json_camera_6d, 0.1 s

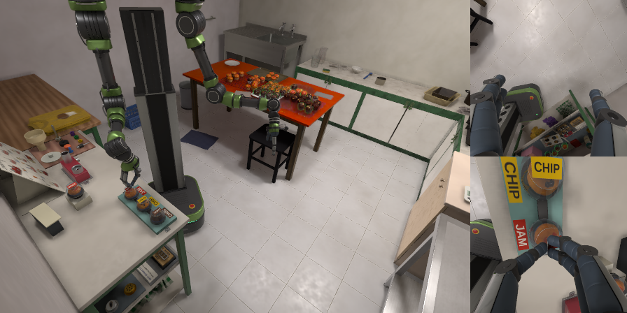R -531 139 1238, -18 89 42, -56 26 -79, 0, tips 0 -9 145, 12 7 146, -12 4 147. L 216 -66 1454, -3 79 61, 6 62 -79, 126, tips 0 75 145, 12 -74 147, -12 -74 147. Base. Camera 1022, 5 -77 -63
{"right": {"position": [-0.531, 0.139, 1.238], "rotation": [0.807, 0.380, -0.453, -0.563, 0.258, -0.785], "gripper": 0.000, "thumb": [0.000, -0.009, 0.145], "index": [0.012, 0.007, 0.146], "middle": [-0.012, 0.004, 0.147]}, "left": {"position": [0.216, -0.066, 1.454], "rotation": [0.998, -0.014, 0.067, 0.061, 0.615, -0.786], "gripper": 0.126, "thumb": [0.000, 0.075, 0.145], "index": [0.012, -0.074, 0.147], "middle": [-0.012, -0.074, 0.147]}, "base": [0.000, 0.000, 0.000]}

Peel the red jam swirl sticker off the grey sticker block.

{"right": {"position": [-0.532, 0.142, 1.238], "rotation": [0.802, 0.378, -0.462, -0.593, 0.419, -0.688], "gripper": 0.000, "thumb": [0.000, -0.007, 0.145], "index": [0.012, 0.005, 0.145], "middle": [-0.012, 0.001, 0.145]}, "left": {"position": [0.216, -0.066, 1.454], "rotation": [0.998, -0.013, 0.067, 0.061, 0.616, -0.785], "gripper": 0.126, "thumb": [0.000, 0.075, 0.145], "index": [0.012, -0.074, 0.147], "middle": [-0.012, -0.074, 0.147]}, "base": [0.000, 0.000, 0.000]}
